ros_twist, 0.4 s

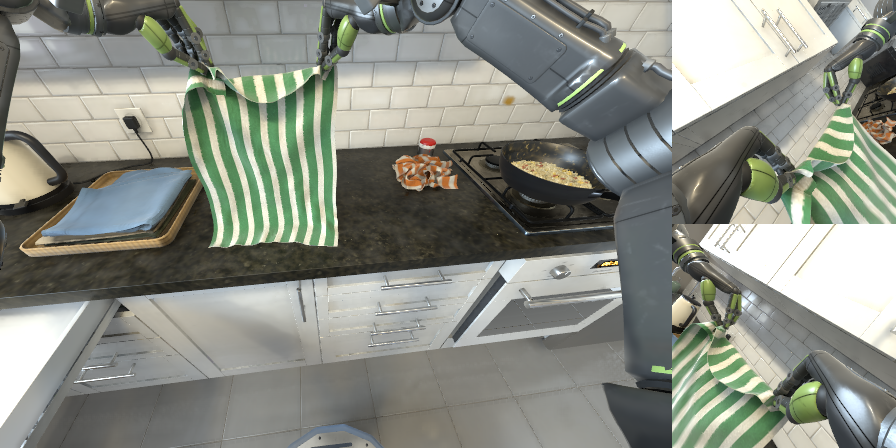R 641 -32 1284, 46 38 -80, 62 51 60, 0, tips 16 40 124, 21 50 126, 4 52 126, -12 47 122, -27 49 109. L 639 188 1284, 45 -39 -80, -61 53 -59, 0, tips 16 -38 124, 21 -51 126, 6 -48 125, -13 -47 122, -28 -49 110. Base. Head -5 42. Camera 107 -7 1356, 74 -7 -67, -9 -100 0

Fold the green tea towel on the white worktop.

right_twist: {linear: {x: 0.033, y: 0.000, z: -0.017}, angular: {x: 0.03, y: -0.04, z: -0.02}}
right_gripper: {position: 0.000}
right_thumb: {thumb_x: 0.000, thumb_y: 0.000, thumb_z: 0.000}
right_index: {index_x: 0.000, index_y: 0.000, index_z: 0.000}
right_middle: {middle_x: 0.000, middle_y: 0.000, middle_z: 0.000}
right_ring: {ring_x: 0.000, ring_y: 0.000, ring_z: 0.000}
right_little: {little_x: 0.000, little_y: 0.000, little_z: 0.000}
left_twist: {linear: {x: 0.033, y: 0.001, z: -0.018}, angular: {x: -0.01, y: -0.02, z: 0.04}}
left_gripper: {position: 0.000}
left_thumb: {thumb_x: 0.000, thumb_y: 0.000, thumb_z: 0.000}
left_index: {index_x: 0.000, index_y: 0.000, index_z: 0.000}
left_middle: {middle_x: 0.000, middle_y: 0.000, middle_z: 0.000}
left_ring: {ring_x: 0.000, ring_y: 0.000, ring_z: 0.000}
left_little: {little_x: 0.000, little_y: 0.000, little_z: 0.000}
cmd_vel: {linear: {x: 0.000, y: 0.000}, angular: {z: 0.000}}
head: {pan: 0.00, tilt: 0.00}
